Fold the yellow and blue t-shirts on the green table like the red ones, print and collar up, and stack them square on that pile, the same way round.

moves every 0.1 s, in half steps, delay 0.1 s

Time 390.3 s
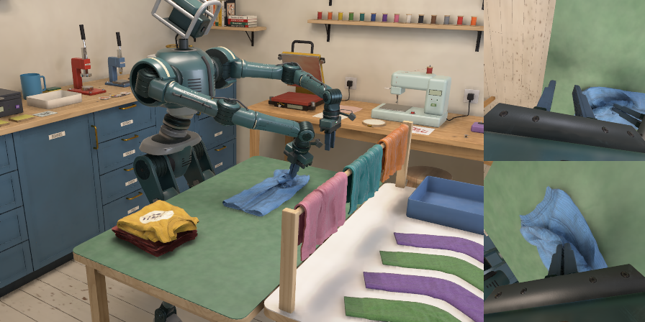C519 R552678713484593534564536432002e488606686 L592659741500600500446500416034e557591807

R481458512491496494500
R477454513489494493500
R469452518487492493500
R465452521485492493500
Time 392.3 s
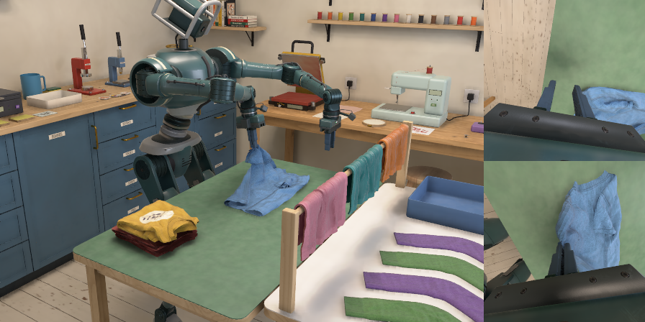C519 R515656735514599491581483444002e485583670 L592659741500600500446500416034e557591807

hold
R510494494502502502500
R519490488505502505500
R527488481507502506500
R530490478508502508500
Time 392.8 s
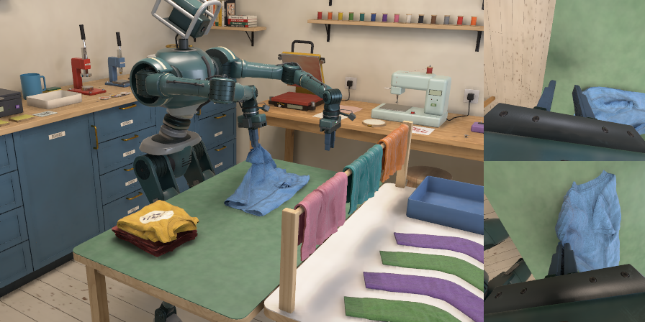C519 R517654733512599493581486443002e484583668 L592659741500600500446500416034e557591807

R532490475508504508500
R534494475508504510500
R539498474510504510500
R541504472512504509500
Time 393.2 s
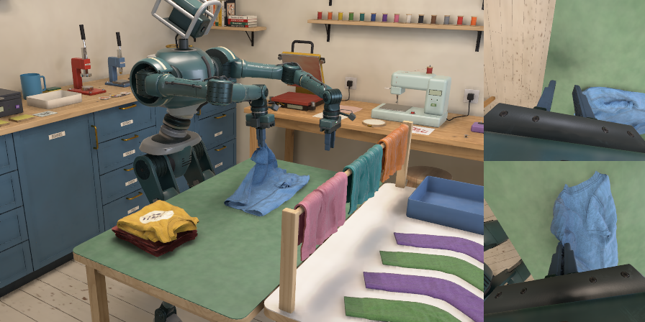C519 R524653728505600498580495440002e483585665 L592659741500600500446500416034e557591807

R542514470514506509500
R542522470516506510500
R541528472516506510500
R539530472514506509500
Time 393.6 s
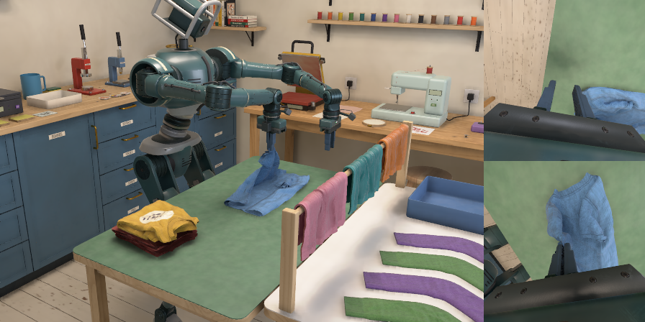C519 R533656722497600509577508437002e482590664 L592659741500600500446500416034e557591807

R537534473514506511500
R536536475514506509500
R534538479515506507500
R531538480515506507500
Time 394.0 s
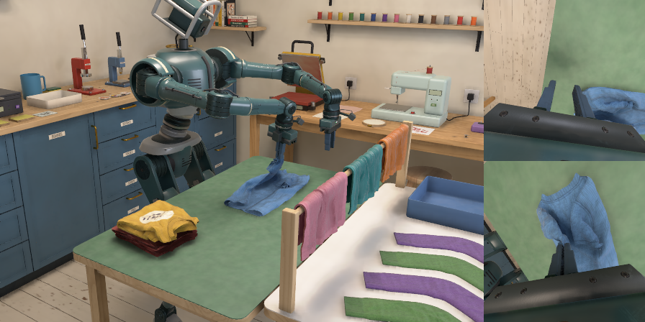C519 R541663717490598520574520435002e483597668 L592659741500600500446500416034e557591807

R526540483512506509500
R522538486512506511500
R518536492512504509500
R514534491510504509500
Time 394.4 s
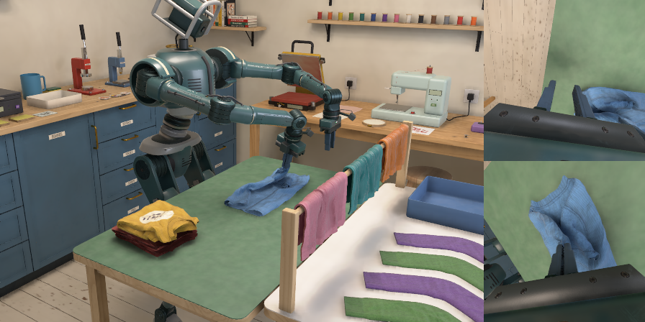C519 R546671714484594529569532435002e485604675 L592659741500600500446500416034e557591807

R512530494506504508500
R509524496505502505500
R504514499503502503500
hold
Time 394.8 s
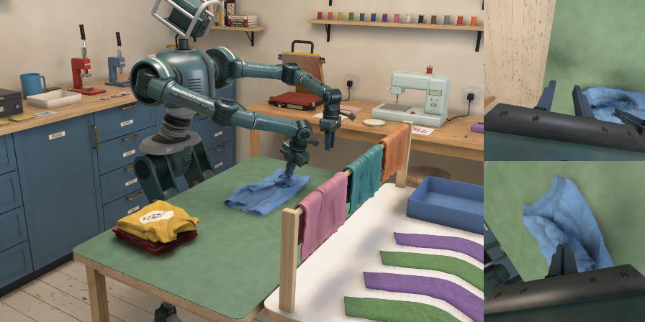C519 R548677713480592534566538435002e487607683 L592659742500600500446500416034e557591807

hold
hold
R507502495498500498500
R516502493495500493500
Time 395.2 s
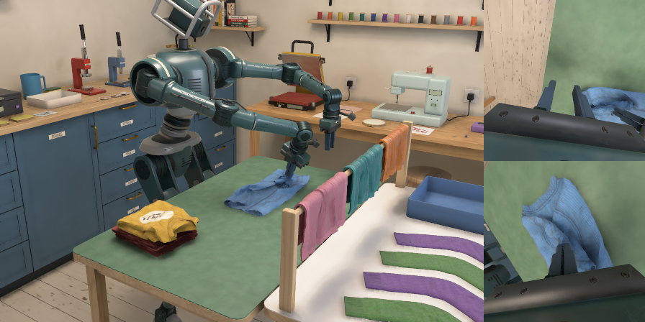C519 R549678712481592534566538435002e487607683 L592659741500600500446500416034e557591807

R522502493492500490500
R524502493492502488500
R522504493492502488500
R518504492494502490500
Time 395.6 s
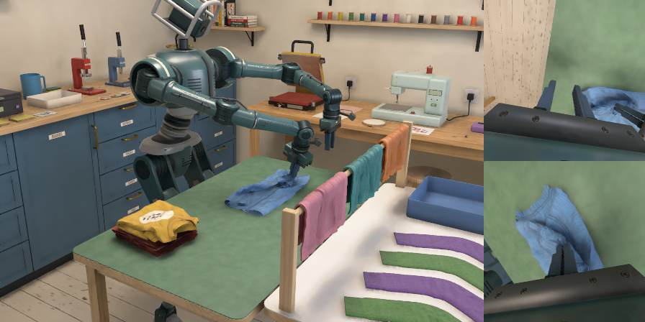C519 R554678711489595530568529433002e488606684 L592659741500600500446500416034e557591807

R512502494
R504500499498500498500
hold
hold
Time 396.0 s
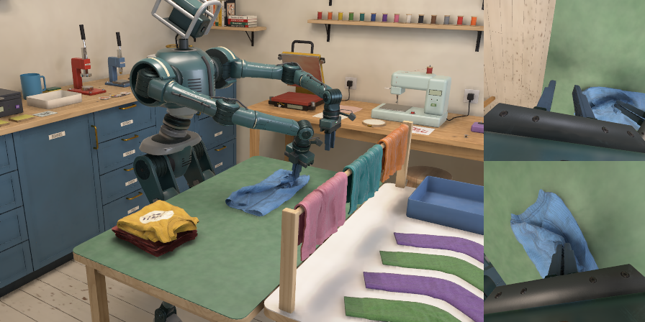C519 R555678710491596528569526432002e488606684 L592659741500600500446500416034e557591807

hold
R500500500500500500532
hold
hold
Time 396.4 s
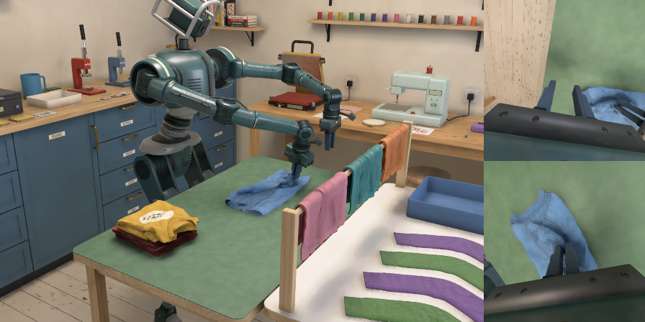C519 R555678710491596528569526432020e488606684 L592659741500600500446500416034e557591807

hold
hold
hold
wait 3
R505500497498502498500
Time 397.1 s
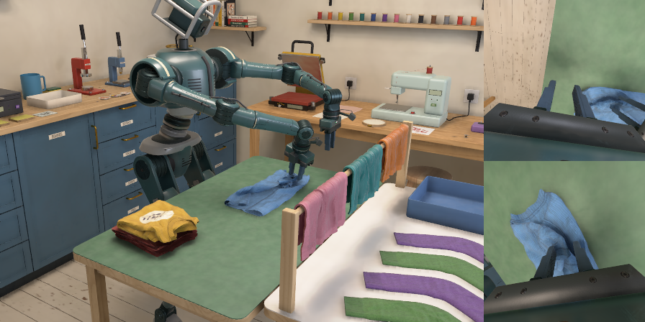C519 R555678710492596528569526432034e488606684 L592659741500600500446500416034e557591807

R510502494495502497500
R514502491491502494500
R516502493491502494500
R514502493491504494500 L500500498
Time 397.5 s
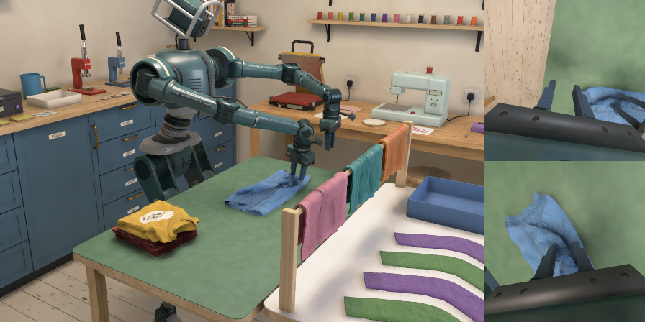C519 R558679709495597523568520430034e488605685 L592659741500600500446500416034e557591807

R512502492489504493500 L498500498
R508500494488506491500
R503498495490508491500 L498500498
R499488496491514494500 L498500498
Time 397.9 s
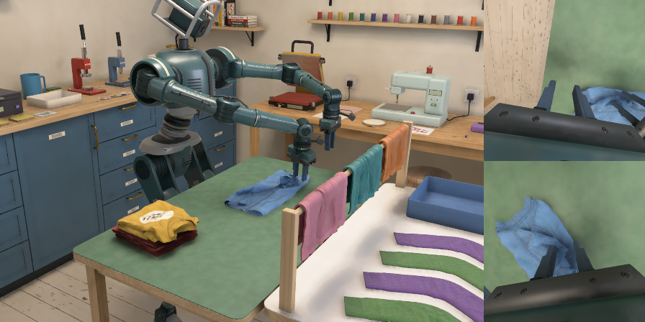C519 R559679708502599516566511426034e488604682 L592659741500600500446500416034e557591807

R497476497492518498500 L497500495e501492496
R492466498492522498500 L495500495
R490458498492522498500 L494500492
R488460497493524496500 L490502490
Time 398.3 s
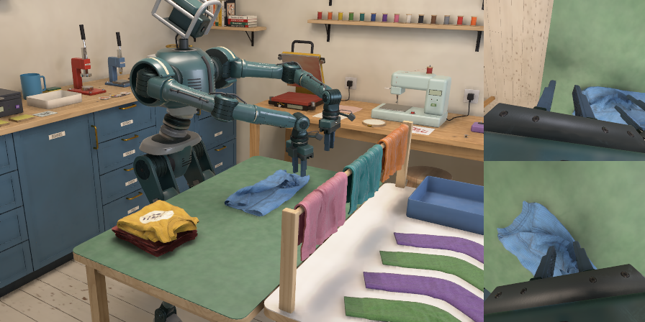C519 R558672707506599509555505416034e487599676 L591659740500600500446500416034e558590806

R486468497493526496500 L489502487
R480478499495528497500 L487502485
R473484500497532495500 L482502480
R465488502497536495500 L476504470
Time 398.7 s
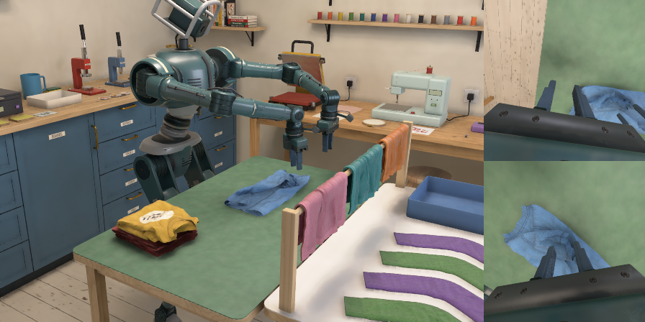C519 R554667707511599504536499407034e484593669 L588660737500600500446500416034e558591804

R456490504497536495500 L470504462
R447492506497536493500 L465504457
R445492506497536493500 L461504454
R447494508499536496500e485478476 L458504451
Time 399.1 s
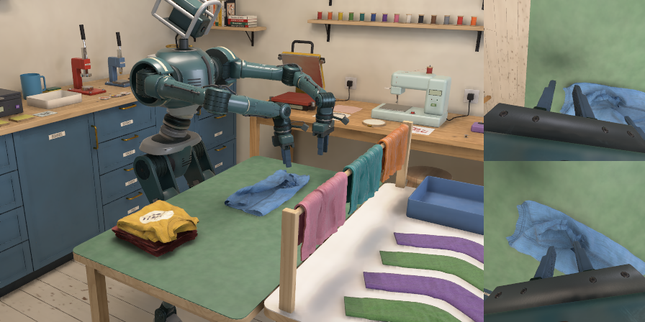C519 R544665708516599498511496401034e480590661 L581661728500600500446500416034e557592798

R451496507499536496500 L460504452
R456498506497534493500 L460506452e496496464
R460500505497532493500 L460506452e494498462
R468500505499528494500 L461506454
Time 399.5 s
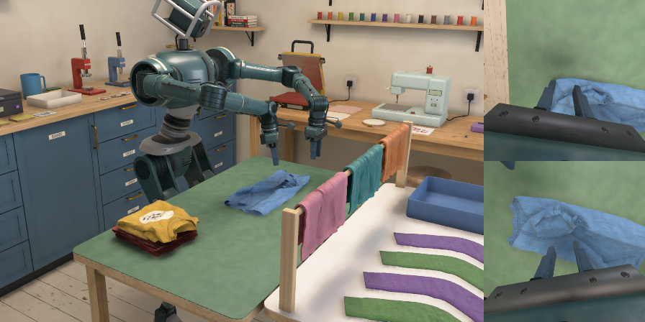C519 R534664709519598493486495401034e478587658 L573662718500600500446500416034e557592790

R472500504499526494500 L461508456
R472504504501524494500 L460510458
R474504504501522494500 L458508458
R479504503499522494500 L458508458
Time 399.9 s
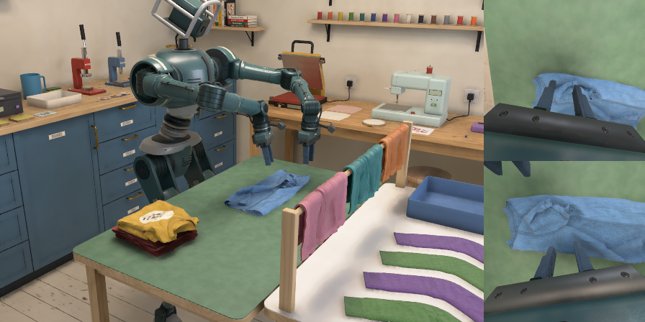C519 R528665710522597490469497405034e476587656 L564663709500600500446500416034e555594782

R481504504499520494500 L460510458
R483506504499518494500 L464510461
R483506502501518496500 L465510463
R487504501501516496500 L467510466e487500468
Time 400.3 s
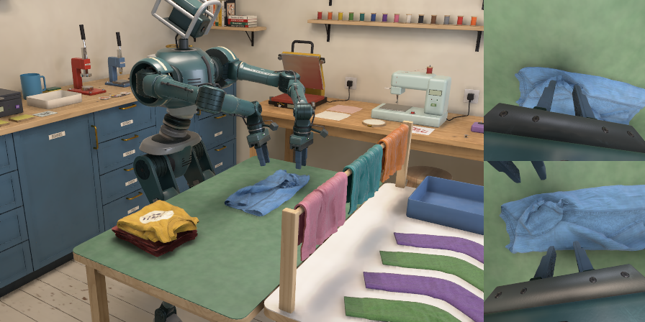C519 R525666711524596486455498410034e476588656 L556665700500600500446500416034e552596774

R489504502501514496500 L468510468
R491506502499512496500 L472506471
R491506502499512496500 L475506474
L486504482
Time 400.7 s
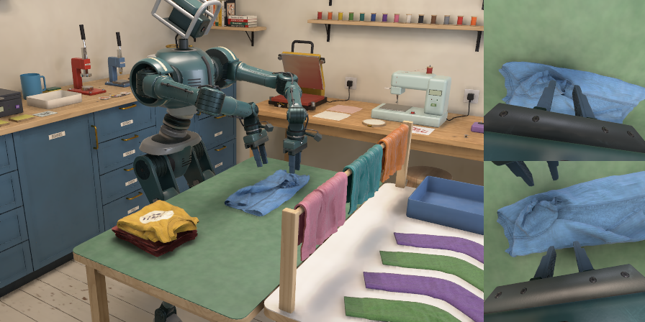C519 R523667711526595483447500415034e476590656 L550667694500600500446500416034e549597768

hold
R500500500 L498500500
R500500500500502500500
hold
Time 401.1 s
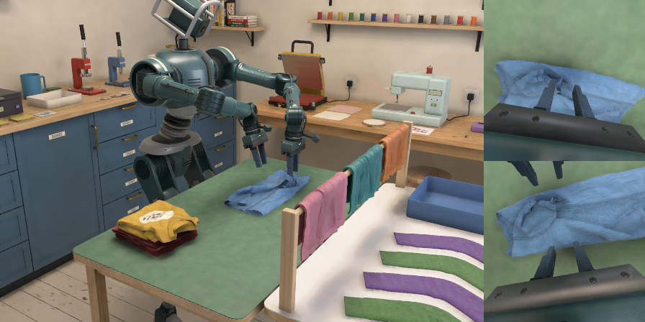C519 R522667711526595483446500416034e476590656 L549667693500600500446500416034e549597767

R500500500500500500500
hold
B500498500
B500494500
B500488500
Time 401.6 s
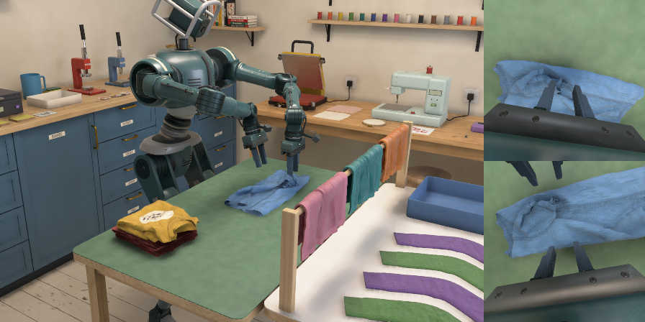C519 R521667710526595483446500416034e475590655 L549667692500600500446500416034e548597766

B501483500
B501478500
B501474500
B501470500
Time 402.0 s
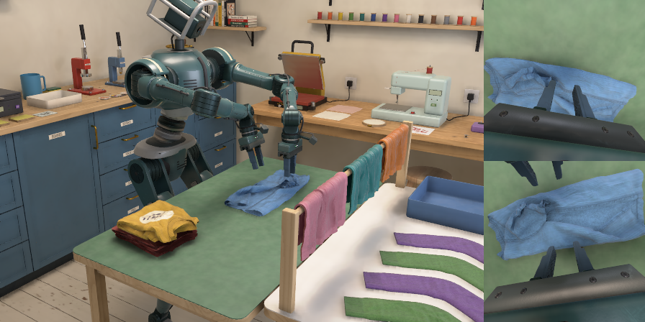C519 R516667701526595483446500416034e471590648 L544667684500600500446500416034e544597759

B501468500
B501465500
B501463500
L500500500 B501462500
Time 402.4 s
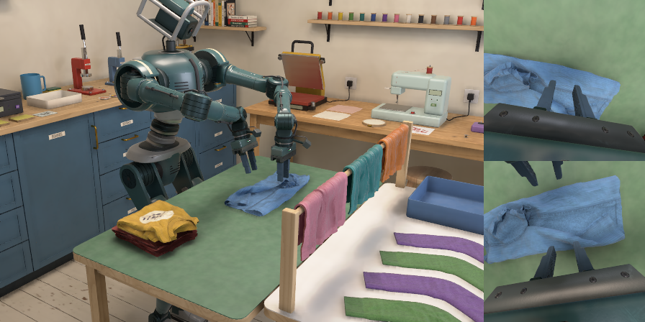C519 R510667690526595483446500416034e463590636 L537667673500600500446500416034e536597746

B501462500
B501463500
B501464500
B501466500
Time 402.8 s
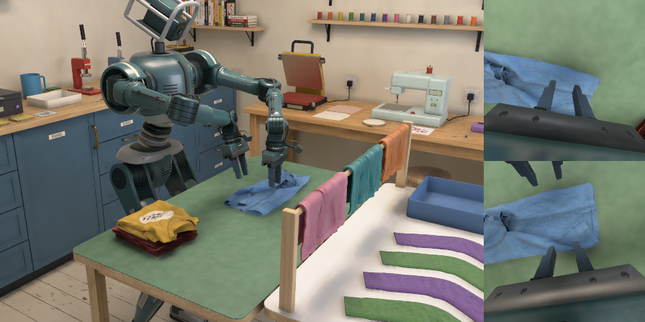C519 R501667677526595483446500416034e455590622 L528667659500600500446500416034e528597733

B501469499
B500472499
B500476500
B500481500
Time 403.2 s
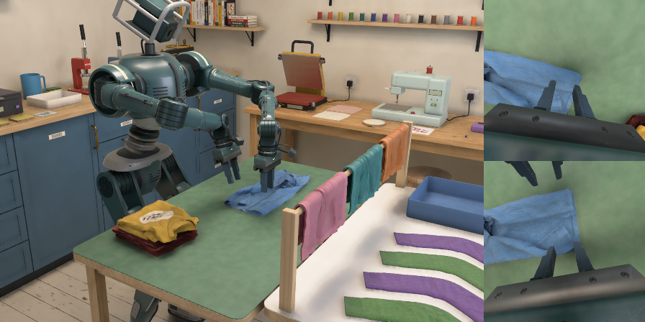C519 R494667666526595483446500416034e448590612 L521667648500600500446500416034e521597723

B501486500
B501491500
hold
hold
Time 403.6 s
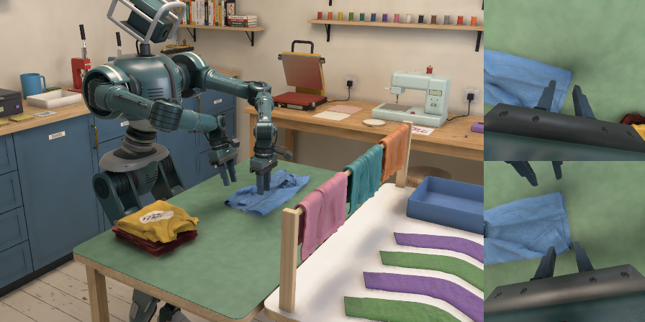C519 R492667663526595483446500416034e446590608 L519667645500600500446500416034e519597719

hold
R500506500500500500504 L498506500500500500503
R498512500502500498500 L495512497502500498500
R498520500505500497500 L493520496505500497500
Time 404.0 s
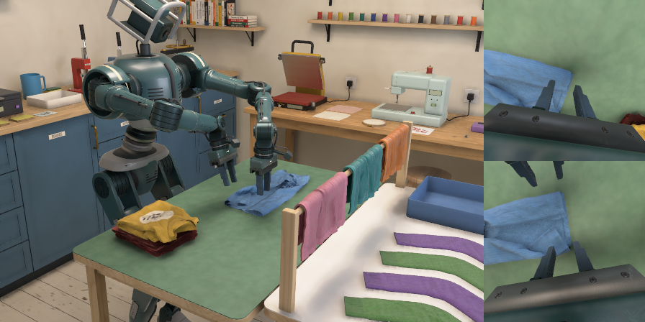C519 R492668663526595484446501416038e446591608 L519669645500600501446501416037e518597719

R498524500 L495524497
R500528498505498497500 L493528496505500497500
R500530500505498497500 L493530496505500497500
R498532500505500497500 L495532497505500497500
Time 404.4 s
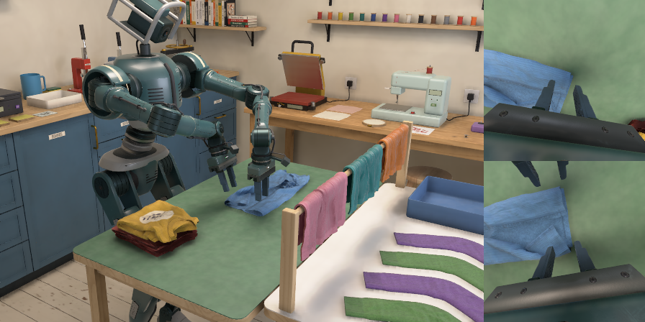C519 R492673663528595487446505416038e444595607 L518674644502600504446505416037e516600715

R500534500505500497500 L497534497503500497500
R500536500505500497500 L496536499503500497500
R500536500 L498536500503500497500
R500532500 L500532500502500498500
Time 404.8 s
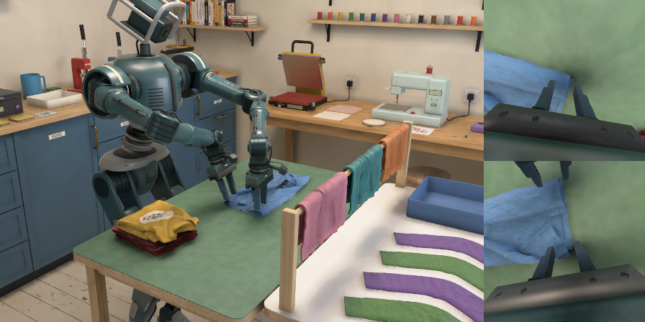C519 R492681663530595490446508416038e443600607 L517681644505600507446508416037e513604712

R500530500 L500532500
R500528498e501510504 L500528500
R500524500 L500524500
R502514500 L502512500
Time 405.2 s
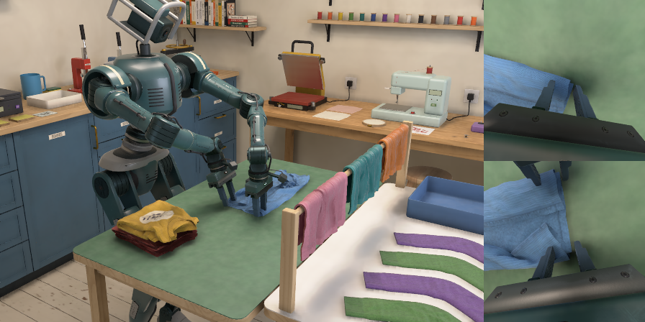C519 R492687663530595490447508416038e443603608 L517687644505600507446509416037e511607711

R500506500 L500504500
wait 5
R500500498
hold
hold
hold
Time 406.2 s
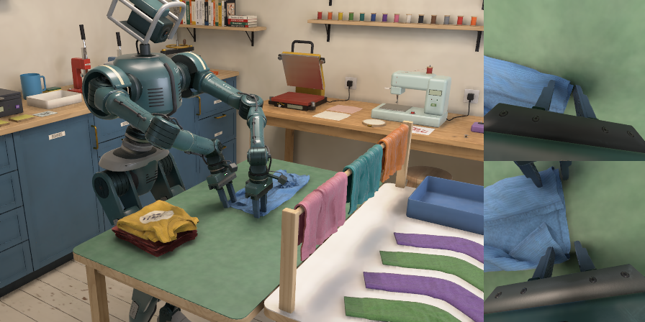C519 R492687663530595490447508416038e443603608 L517688644505600507446509416037e511608711

R500504498500500500462 L500504500500500500463
hold
hold
R500504500
hold
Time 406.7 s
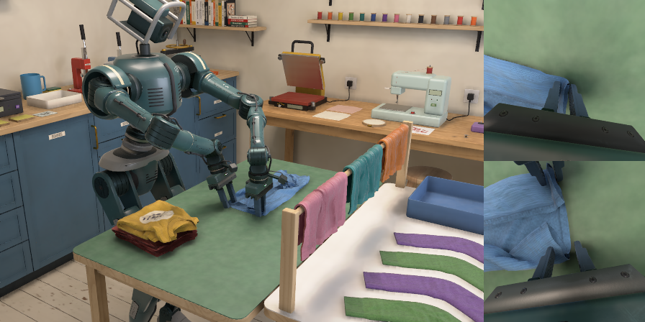C519 R492687663530595490447508416037e443603608 L517688644505600508446509416010e511607711

hold
R498504498
hold
hold
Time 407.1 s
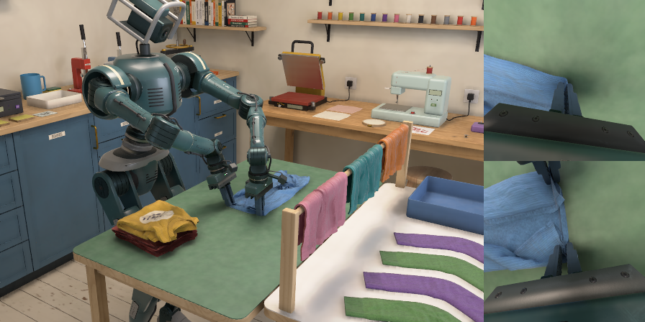C519 R492687663531595490447509416004e443603608 L517688644505600507446509416004e511607711

hold
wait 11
R498492500 L502490502
R500476502 L502476502
R503460505 L503460505498500502500
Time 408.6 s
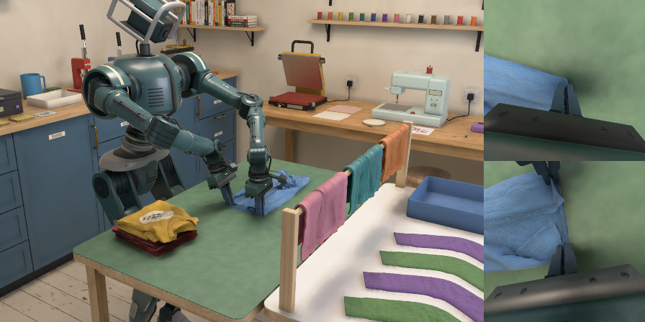C519 R492686663530595490447508416003e443602607 L517686644505600507446509416004e512606712

R503450507498500502500 L505450505e521468517
R505446507495500503500 L505446507495500503500e524464520
R506444512495500503500 L506444510495500503500
R507446514495500505500 L507444514495500505500
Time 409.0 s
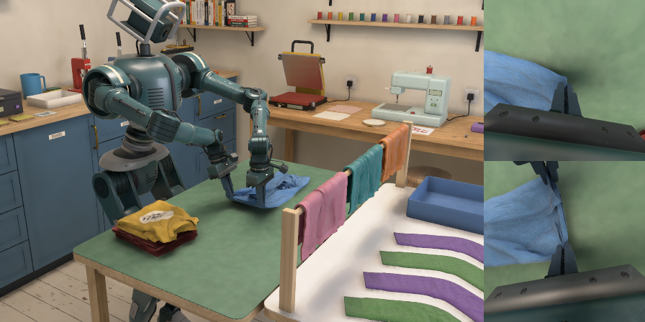C519 R493674664529595488446505416003e445596608 L518674646503600504446506416004e517600716

R509446516493502505500e522464519 L509444516492500506500
R509450516492502506500e525462524 L510450519492500506500
R510452519490502506500 L512456519490500506500
R511458517490502506500 L514460522490500506500
